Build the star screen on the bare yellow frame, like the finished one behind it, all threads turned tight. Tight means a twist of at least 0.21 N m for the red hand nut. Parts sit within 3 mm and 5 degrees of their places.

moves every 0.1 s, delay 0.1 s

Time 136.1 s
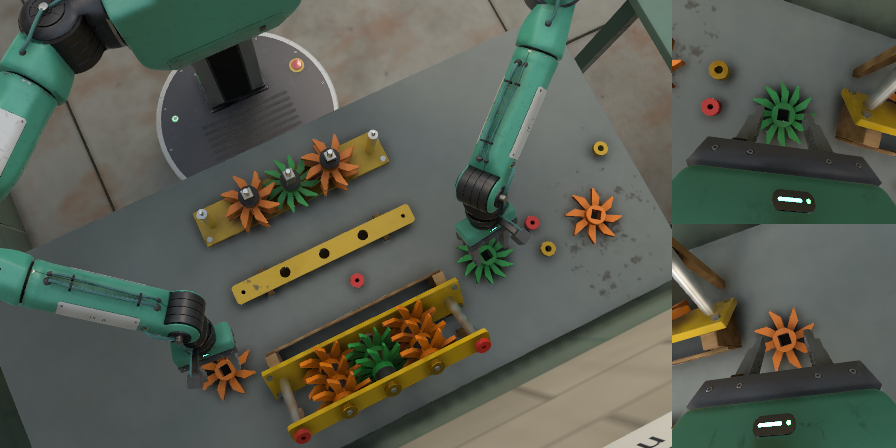C581 R455826230517587453406500466057e363744279 L592826288527587458416500446057e604748395

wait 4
L499500500
hold
hold
L500501499
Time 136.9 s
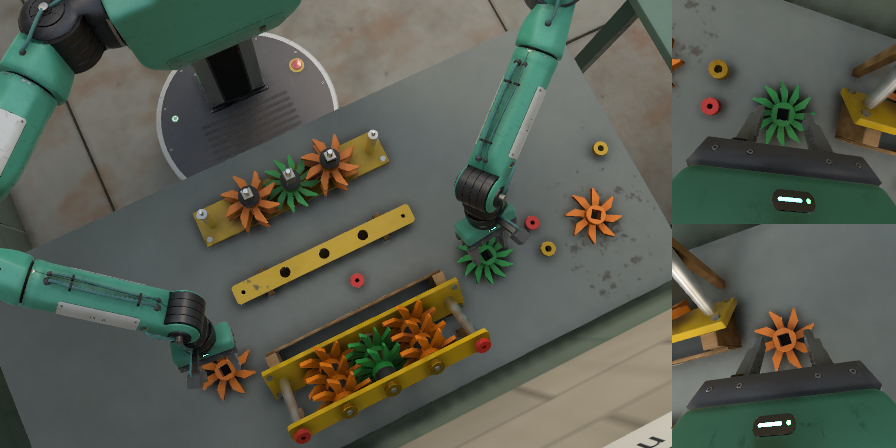C581 R455826230517587453406500466057e363744279 L592826288527587458416500446057e604748395

L500502499
L501508498
L501515497
L501517497
L500515499
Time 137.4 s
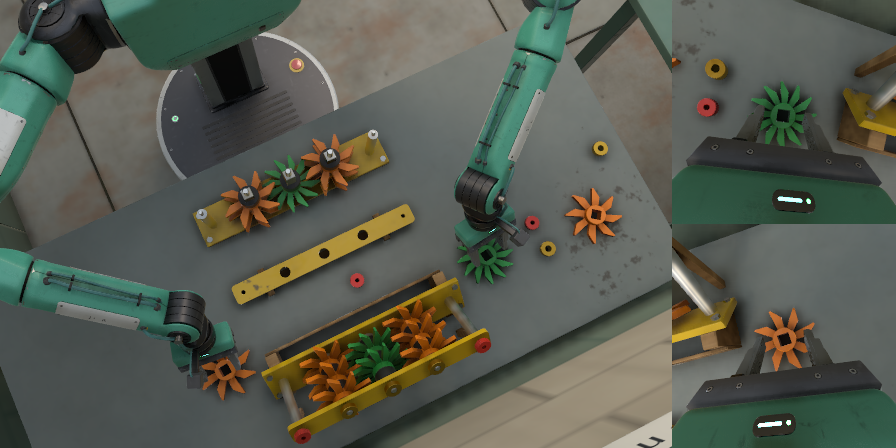C581 R455826230517587453406500466057e363744279 L592830288527587458416500446057e604750393

L500510500
L500506500
hold
L500501499
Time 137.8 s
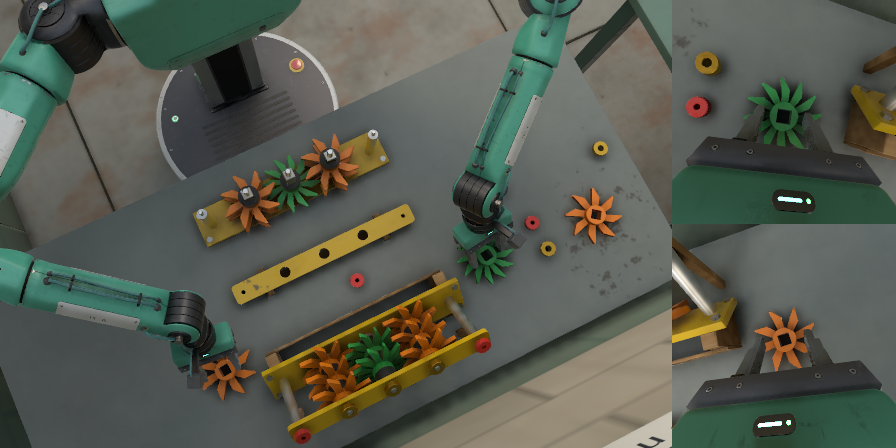C581 R455826230517587453406500466057e363744279 L592833287527587458416500446057e604752393

L500501499500500500460
L500501500500500500460
L500500500500500500460
L500500500500500500490
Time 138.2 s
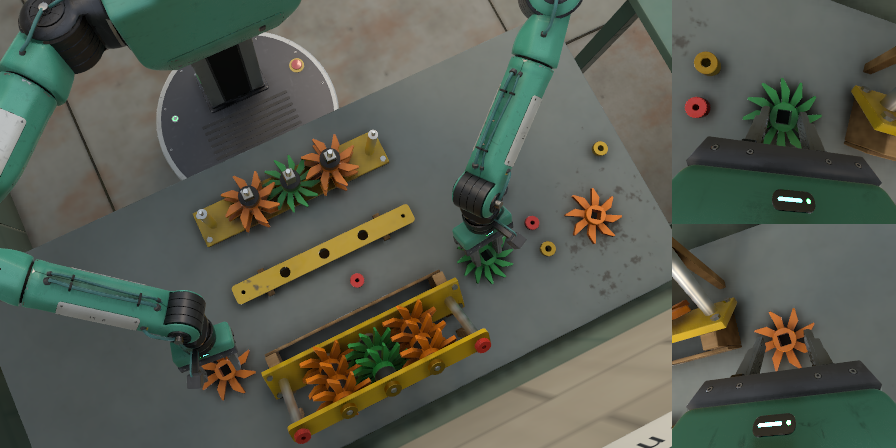C581 R455826230517587453406500466057e363744279 L592834287527587458416500446041e604752393

L500498499500500500490
L499487500500500500490
L498474500e501486504
L495460501e501479506
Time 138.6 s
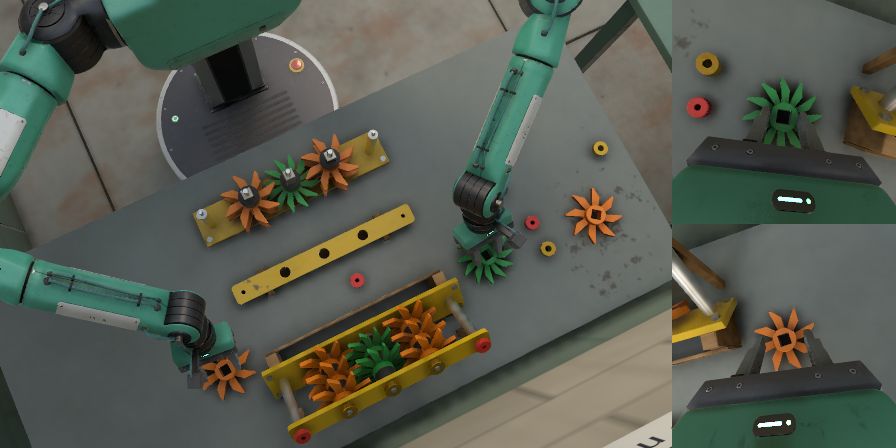C581 R455826230517587453406500466057e363744279 L592830287527586458416500446041e604749394

L491450503e501477508
L484447506e501477510
L477451508500501500500e499478506
L466463512e498481503
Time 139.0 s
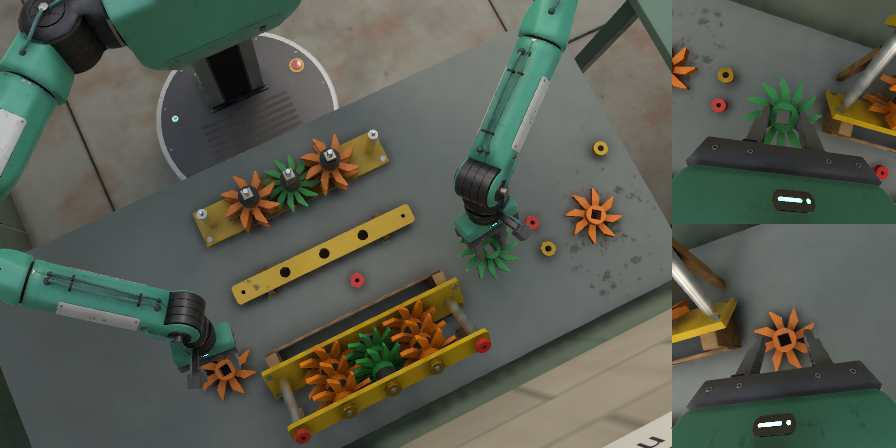C581 R455826230517587453406500466057e363744279 L587809289527586457416500446041e604739397

L456475516501501500500
L450484518500502500500
L448487518500502500500
L448488518500502500500
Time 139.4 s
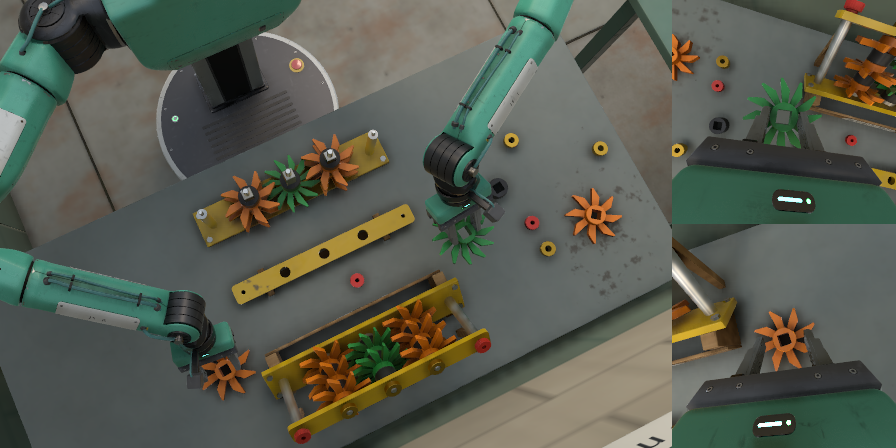C581 R455826230517587453406500466057e363744279 L568799296526586457414500448041e603734396

L448488518500502500500e491487484
L448488518500502500500e489486481
L448489519501502500500e488486479
L447489519501503501500e484485476
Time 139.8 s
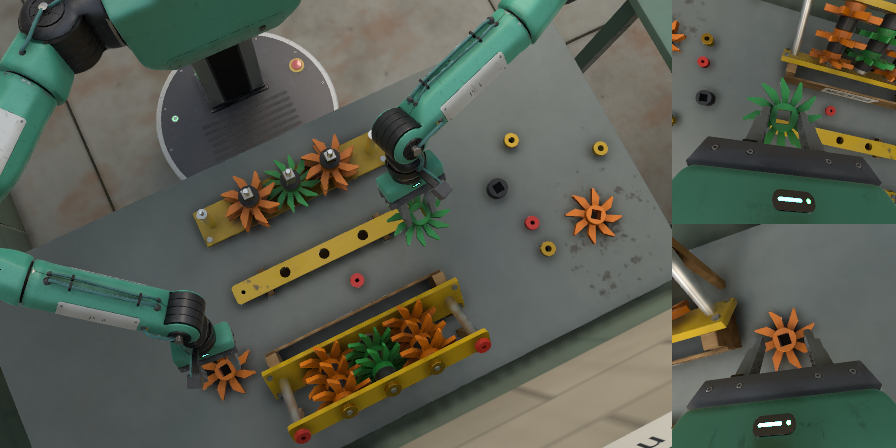C581 R455826230517587453406500466057e363744279 L546793304525586456413501451041e599729388

L447488518e482483474
L448489518500502500500e479483471
L449491518500502500500e476484469
L448495519500502500500e472486466
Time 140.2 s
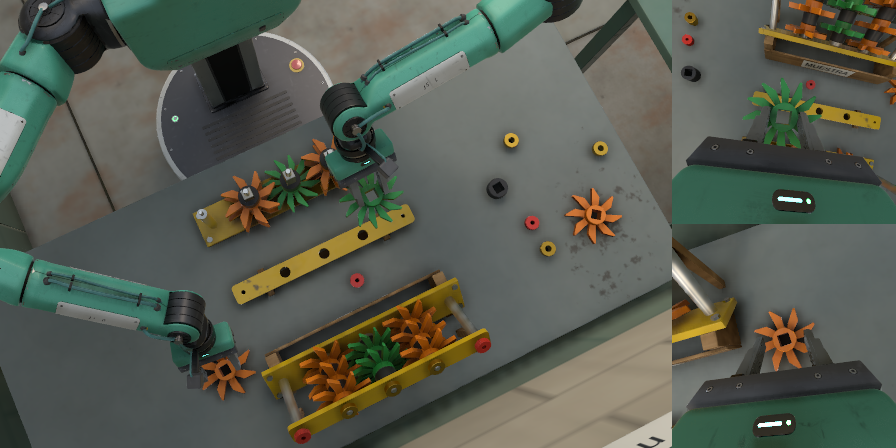C581 R455826230517587453406500466057e363744279 L523788312524586455411501454041e590722376

L447498519500502500500e467486463
L447500519500502500500e462488462
L450502517500502501500e460490464
L459510515
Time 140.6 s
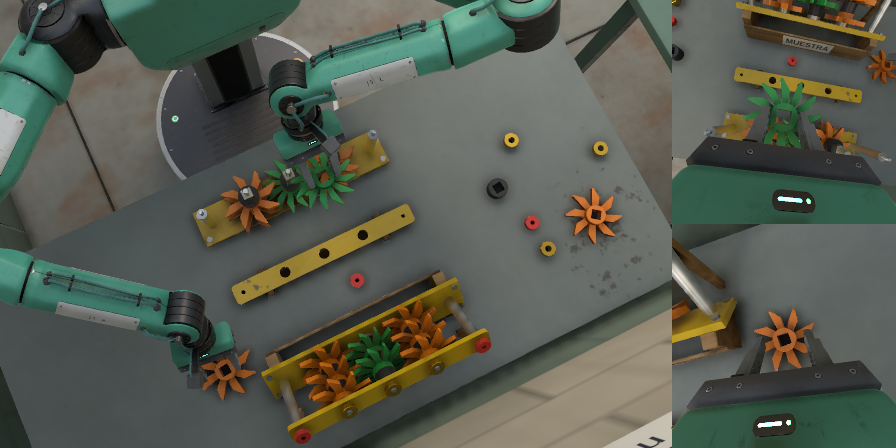C581 R455826230517587453406500466057e363744279 L500787320523586455410501456041e574716360

L471515511
L484517506
L493514502500501500500
L498508501
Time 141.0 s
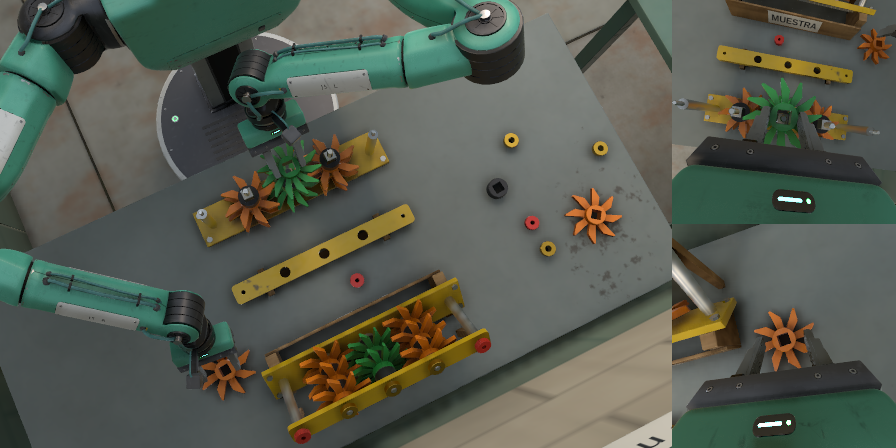C581 R455826230517587453406500466057e363744279 L489792324522586455410500457041e566718352

hold
hold
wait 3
L502501499
hold
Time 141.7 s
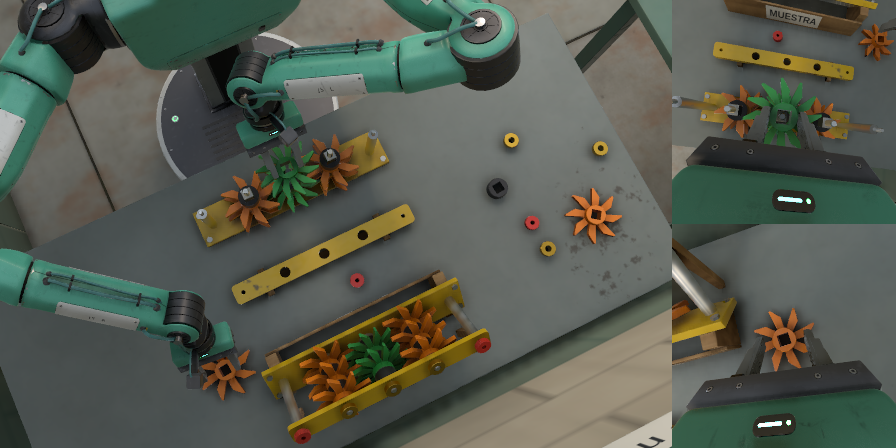C581 R455826230517587453406500466057e363744279 L489794324522586454409500457041e566719351

hold
L501500499
hold
hold
L500503500
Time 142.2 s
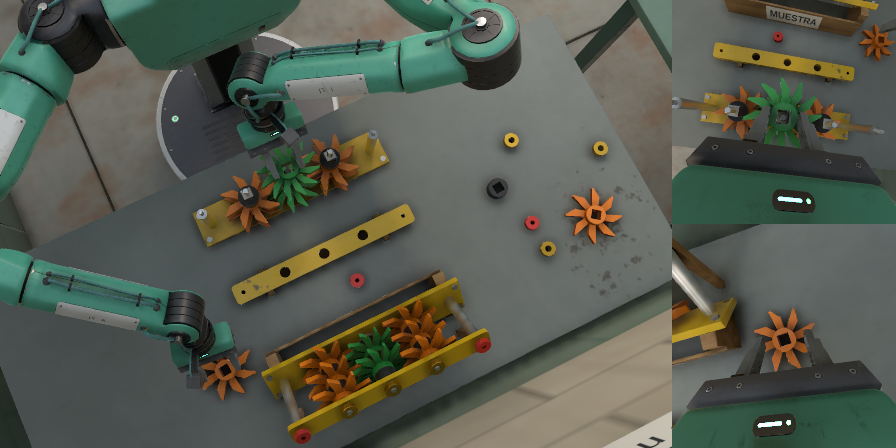C581 R455826230517587453406500466057e363744279 L489794324522586454410500457041e566719352

L500507500500499500500
L500514500
L500518500
L500517500
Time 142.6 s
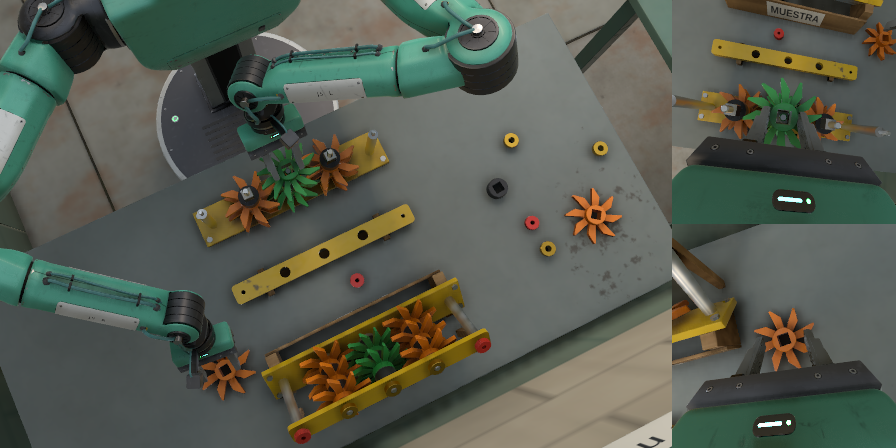C581 R455826230517587453406500466057e363744279 L489799324522586455410500457041e565722349

L500513500
L501510500
L501509500
hold
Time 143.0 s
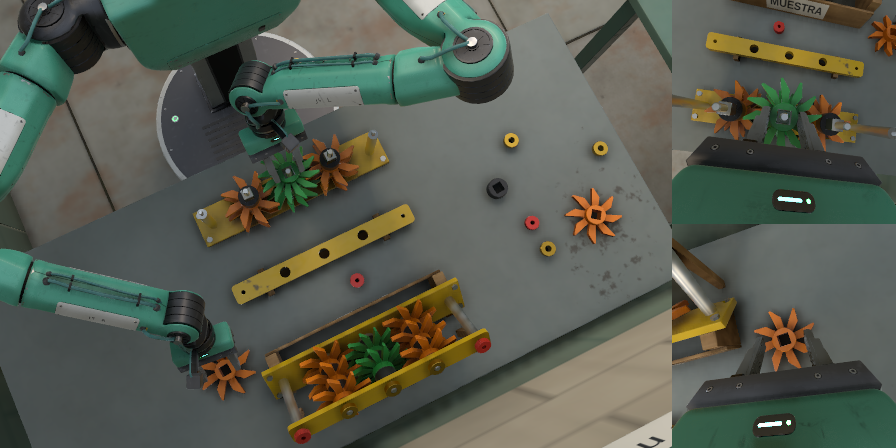C581 R455826230517587453406500466057e363744279 L489804324522586455410500457041e564725348

hold
hold
L501513499
L500524499
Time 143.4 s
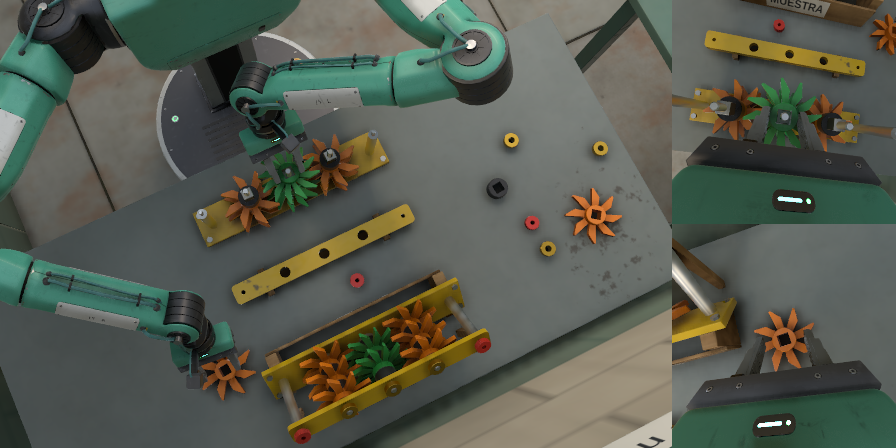C581 R455826230517587453406500466057e363744279 L489806324522586455410500457041e564726347

L500523500
L501513500501500500511
L501505500
hold
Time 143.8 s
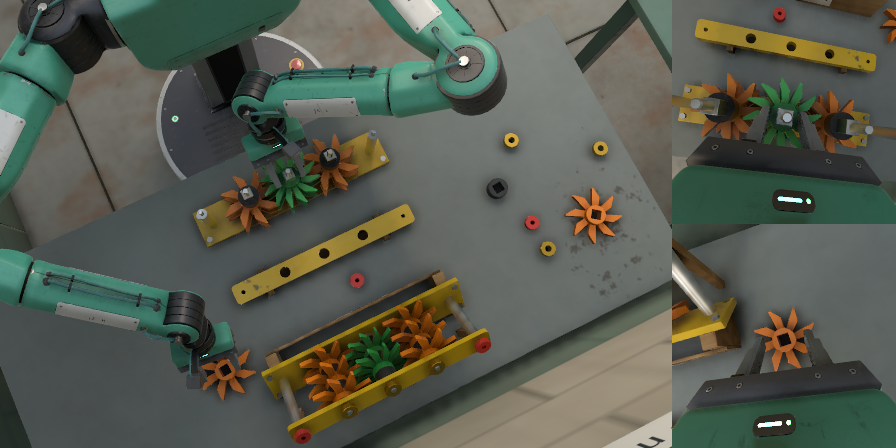C581 R455826230517587453406500466057e363744279 L489812324522587455410501456052e563731345

L500501500
L500499500
L501488500
L502474500
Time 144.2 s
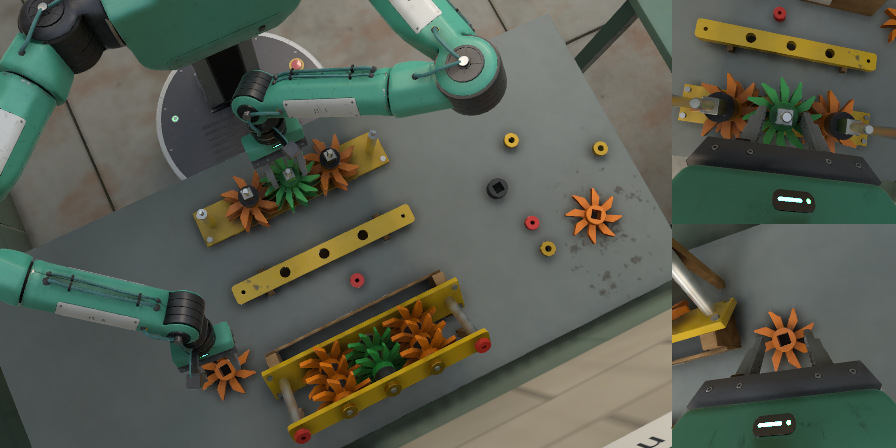C581 R455826229517587453406500466057e363744279 L489810324522587455410501456052e563729346

L503460499
L508453499500500500505
L524461499
L542477499500499500500
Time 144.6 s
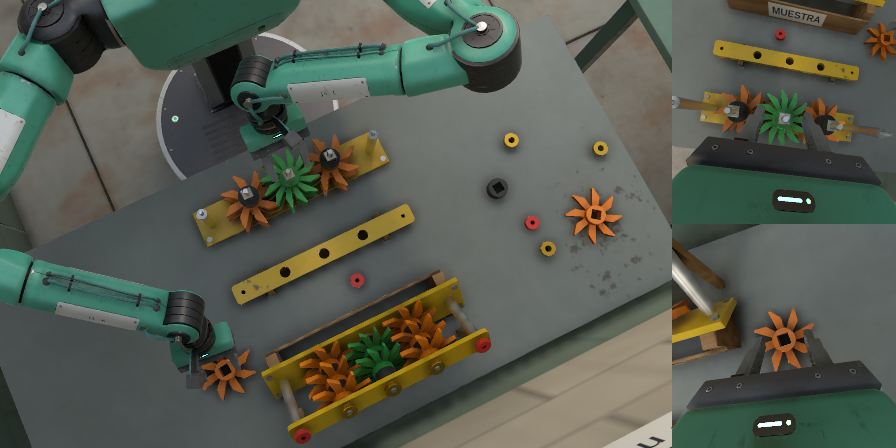C581 R455826230517587453406500466057e363744279 L491794324522587455410501457057e567721351

L553493499
L557502499500499500500
L557510499500499500500e542514550
L555515499500498500500e539516550
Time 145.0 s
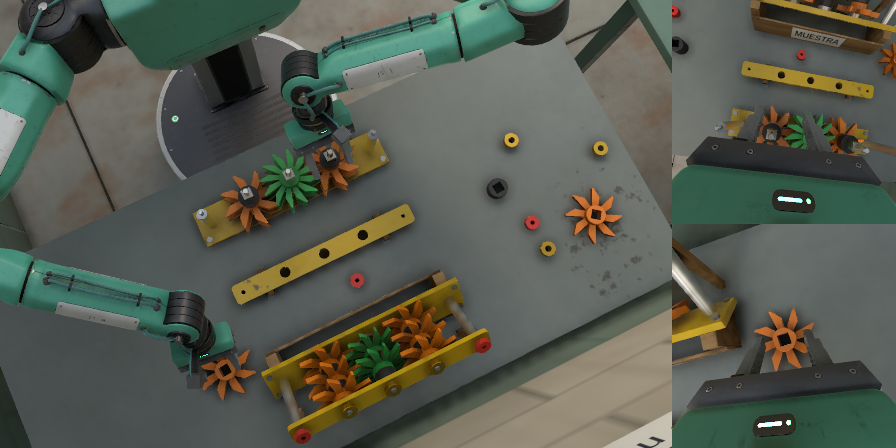C581 R455826230517587453406500466057e363744279 L516792324522587455410500455057e590722376

L554518499e534520549
L554519499e528521549
L554518499500498500500
L553518499
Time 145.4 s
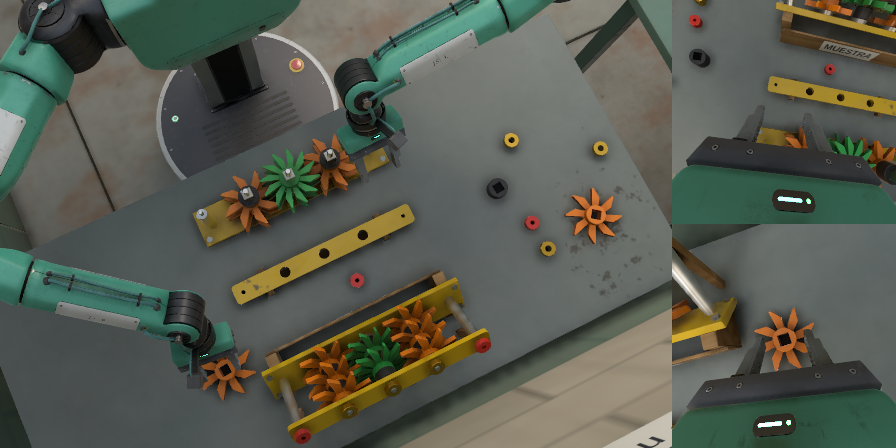C581 R455826230517587453406500466057e363744279 L536799324523587456411500454057e600728392

L553518499500498500500
L553519498
L553519498500499499500
L553518498500498499500
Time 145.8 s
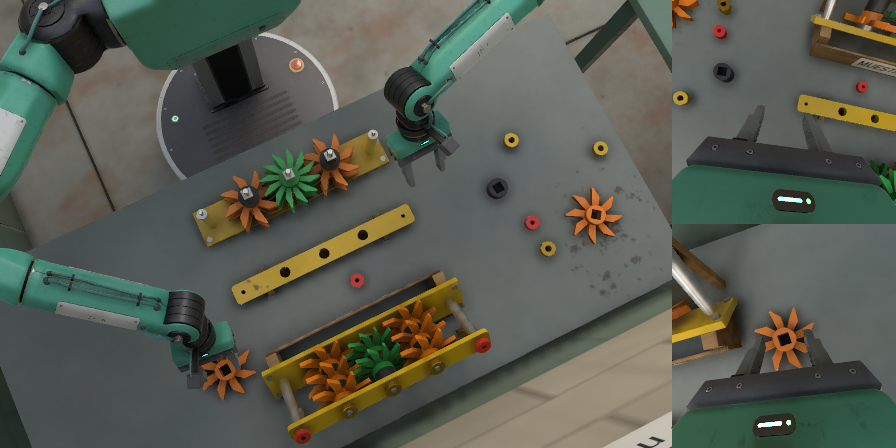C581 R455826230517587453406500466057e363744279 L562807324524587456412500452057e608739416

L554518499e504511533
L553518498500499500500e502509528
L552519498500499500500e501509523
L550520498e501510520
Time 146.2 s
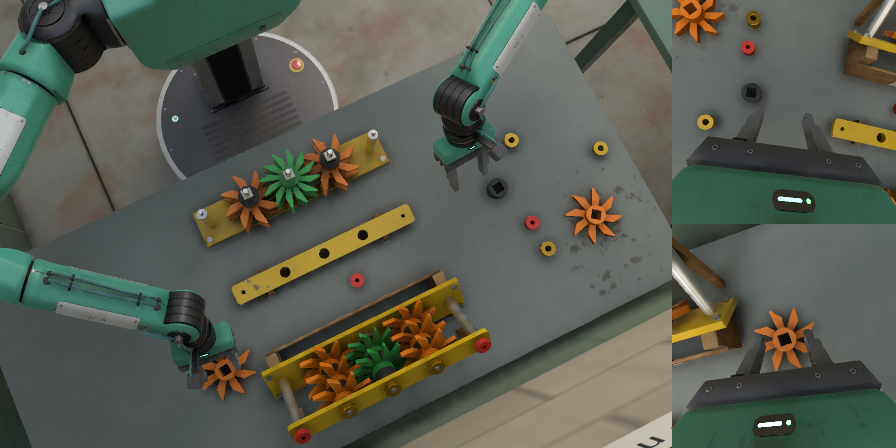C581 R455826230517587453406500466057e363744279 L585815324525587457413500450057e609744429

L541522499e500509511
L528524499
L516520499
L508515499500499500500
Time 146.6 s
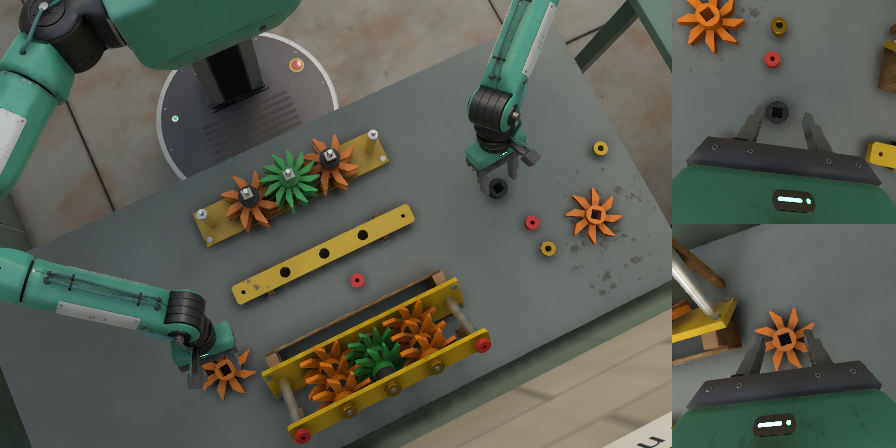C581 R455826230517587453406500466057e363744279 L599824324525587457414500450057e609747432

L502507499
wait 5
L499500499
hold
hold
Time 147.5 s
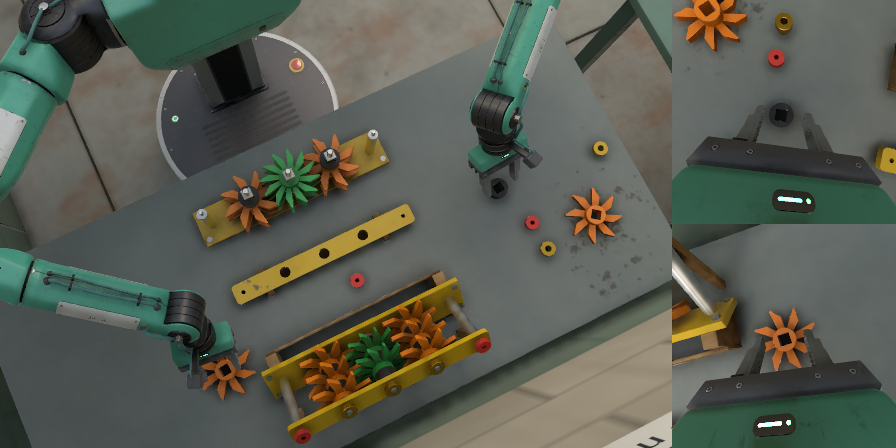C581 R455826230517587453406500466057e363744279 L599826324526587457414500449057e609748431

hold
L501512498
L503522498
L503522499
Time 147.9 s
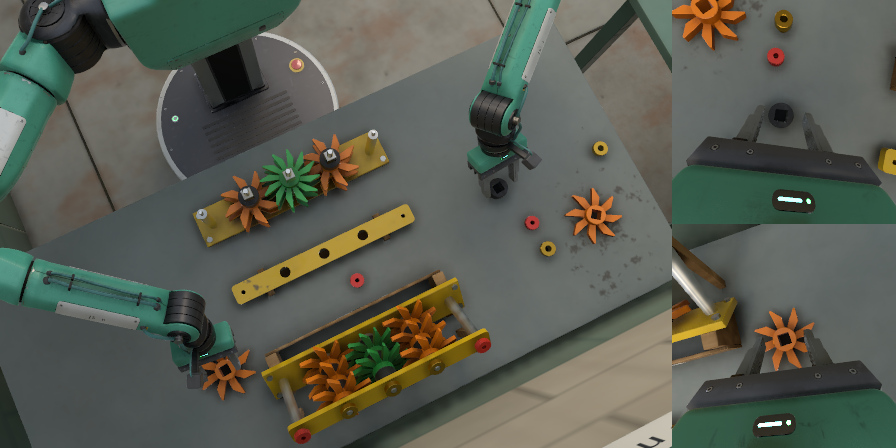C581 R455826230517587453406500466057e363744279 L600830324526587457414500449057e609749430

L501516499
L499510499
L499507499
L500503499
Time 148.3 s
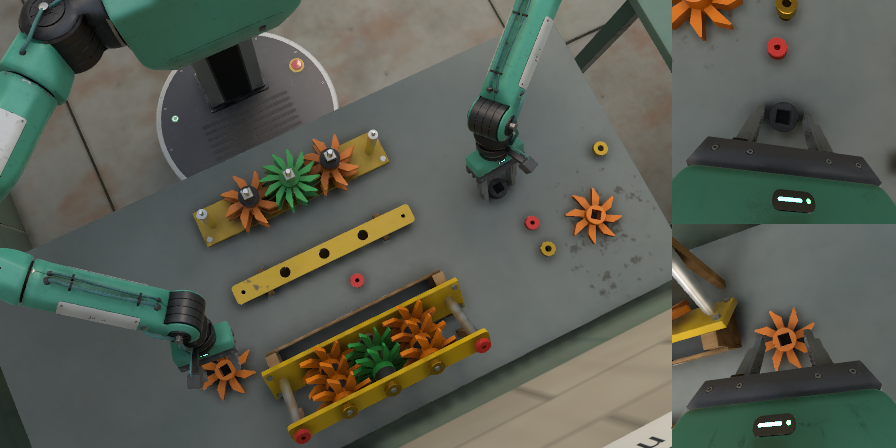C581 R455826230517587453406500466057e363744279 L600835323526587457414500449057e609750428

hold
L500500500500500500460
L500500500500500500460
L500501499500500500460
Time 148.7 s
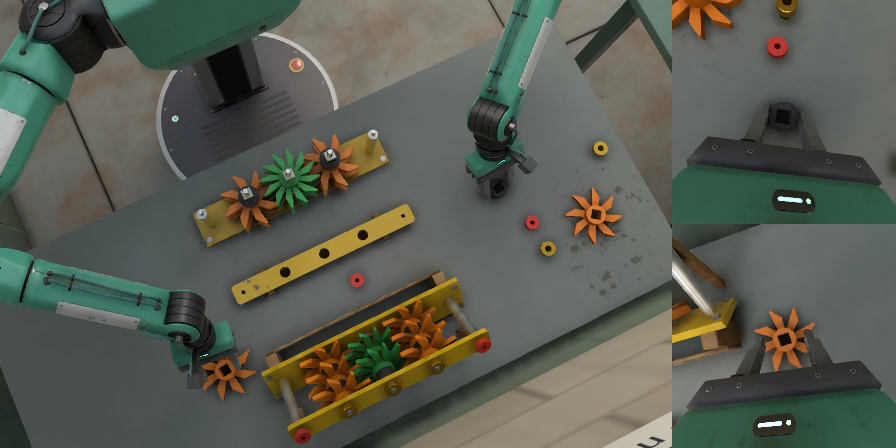C581 R455826230517587453406500466057e363744279 L600835324526587457414500449041e609750428

L500501499500500500490
L500499499500500500490
L498489499500500500490
L494476499
L482467499e499489502
